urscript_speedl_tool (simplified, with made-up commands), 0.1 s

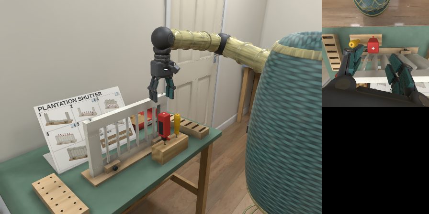R 5 314 870, -1 100 0, -87 -1 -50, 66. Base. Camera 623, 0 39 92, 100 0 0

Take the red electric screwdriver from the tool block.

speedl(in_tool([0.020, -0.027, 0.074, 0.00, 0.00, -0.66]), a=5)
rq_move(104)
set_base([0.000, 0.000, 0.00])
